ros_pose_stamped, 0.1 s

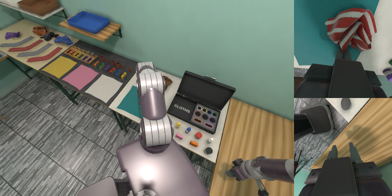R 386 -78 963, 0 0 -100, 100 0 0, 40. L 175 571 800, 0 -1 -100, 57 -82 1, 6. Base. Head 66 57. Camera -30 66 1723, 22 49 -84, 91 -41 0
right_pose: {position: {x: 0.3858, y: -0.0780, z: 0.9627}, orientation: {x: -0.708, y: -0.707, z: -0.001, w: 0.001}}
right_gripper: {position: 0.0400}
left_pose: {position: {x: 0.1752, y: 0.5714, z: 0.7999}, orientation: {x: 0.954, y: 0.300, z: 0.001, w: 0.004}}
left_gripper: {position: 0.0059}
base: {forward: 0.0000, left: 0.0000, turn_left: 0.000}
head: {pan: 1.148, tilt: 0.999}

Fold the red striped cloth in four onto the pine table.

right_pose: {position: {x: 0.3856, y: -0.0778, z: 0.9628}, orientation: {x: -0.708, y: -0.707, z: -0.001, w: 0.001}}
left_pose: {position: {x: 0.1774, y: 0.5729, z: 0.8207}, orientation: {x: 0.954, y: 0.300, z: 0.000, w: 0.005}}
left_gripper: {position: 0.0021}
head: {pan: 1.147, tilt: 0.999}
